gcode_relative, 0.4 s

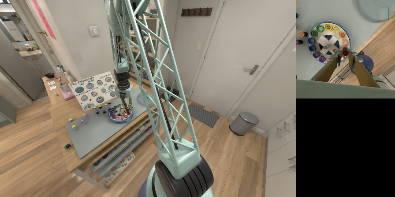R 608 -156 111, 0 0 -100, -82 -58 0, 25. Base. Camera 41 150 746, 55 -54 -63, -70 -71 0

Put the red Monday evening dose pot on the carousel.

G91 G1 X0.1 Y-0.1 Z-12.7 A0.0 B0.0 C0.0 S20.1
